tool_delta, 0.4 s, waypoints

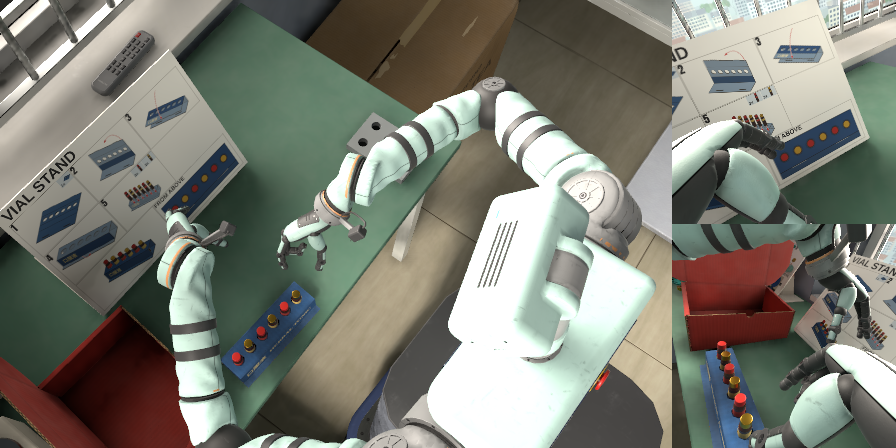R -49 1222 416, 0 86 -50, -100 2 3, 31, tips 12 9 105, 12 69 106, 6 37 62. L -226 1216 485, 34 88 33, 77 -5 -64, 81, tips 13 11 103, 18 -89 104, 3 -89 105. Base. Camera 1367, 1 93 37, 100 -1 0

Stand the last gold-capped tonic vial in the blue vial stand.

done
